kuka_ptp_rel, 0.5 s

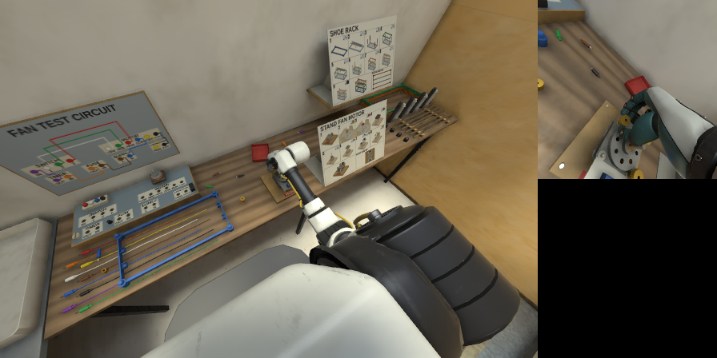R joints 8 16 97 20 -68 -6, 488 -308 892, -1 0 -100, 99 13 -1, 18, tips 15 30 124, 24 64 125, 7 63 125, -10 40 66, -21 39 60. Torso joints 459. Base. Head -29 55. Camera 54 -37 1553, 50 -28 -82, -49 -87 0

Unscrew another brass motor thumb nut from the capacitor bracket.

PTP_REL {A1 12.84, A2 7.52, A3 -16.23, A4 33.90, A5 -16.91, A6 -54.16}
GRIP(0.0)
SET_thumb({thumb_x 1.8, thumb_y 21.8, thumb_z -7.4})
SET_index({index_x -2.2, index_y -11.1, index_z -3.4})
SET_middle({middle_x -0.9, middle_y -12.0, middle_z -4.9})
SET_ring({ring_x 0.1, ring_y 0.0, ring_z -2.7})
SET_little({little_x 0.2, little_y -0.1, little_z -2.7})
